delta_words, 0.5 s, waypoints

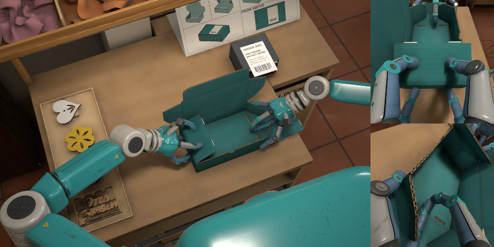R 173 1140 555, -79 53 -31, -36 1 93, 126, tips 0 -61 122, 6 0 122, 0 85 117, -3 0 122. L -15 1094 494, 71 65 27, 69 -53 -50, 67, tips 0 38 123, 38 0 123, 0 -42 123, -40 0 123. Base. Camera 1168, -2 89 45, 100 2 0

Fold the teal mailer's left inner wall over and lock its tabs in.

R left 2 near 2 tipaway 0 close 9t500517502i488500492m500476510r513500491 L right 6 down 8 away 4 tipnear 3 ccw 2 tipleft 22 close 4t500500500i500500501m500505499r502500501 B500500500
